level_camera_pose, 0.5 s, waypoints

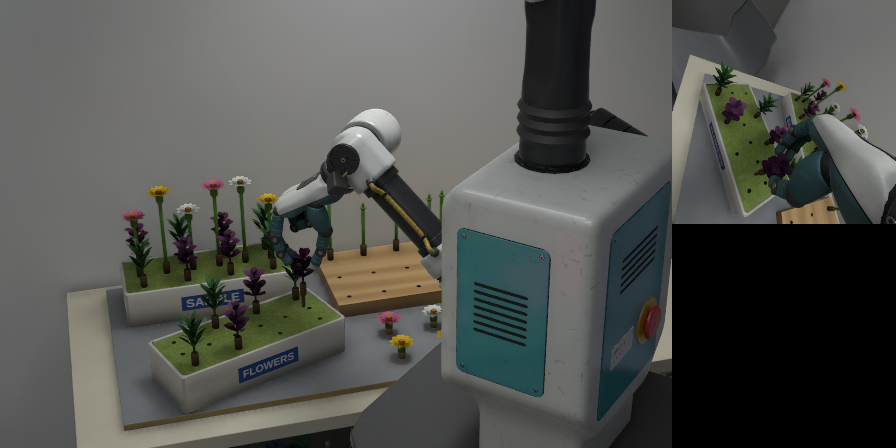R -69 804 1463, 0 100 1, -96 0 29, 25, tips 15 25 124, 24 66 125, 7 64 124, -10 42 56, -22 42 51. Base. Camera 989, -1 46 89, 100 2 0
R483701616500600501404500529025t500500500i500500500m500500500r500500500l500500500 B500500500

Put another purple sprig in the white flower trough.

R474704607500600500404500527010t501510497i499495499m500495498r499500500
